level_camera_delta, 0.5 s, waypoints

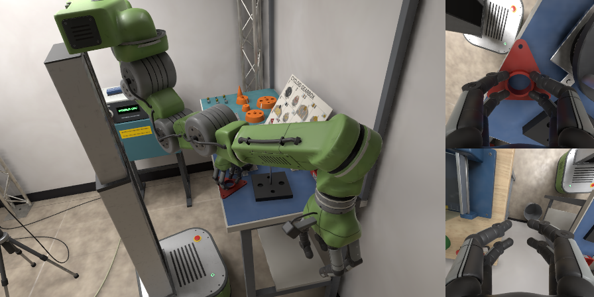R 142 479 314, 0 100 0, -39 0 92, 25, tips 18 -20 146, 18 21 146, -18 21 146, -18 -20 147. L -54 737 848, 0 100 0, 77 0 64, 33, tips 19 23 146, 18 -25 146, -18 -26 146, -18 24 146. Base. Camera 759, -6 56 83, 99 11 0

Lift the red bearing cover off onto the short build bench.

R500500501500500500500t500500500i500500501m500500501r500499500 L500500500500501500516t500510500i500491500m500491500r500509500 B500500500
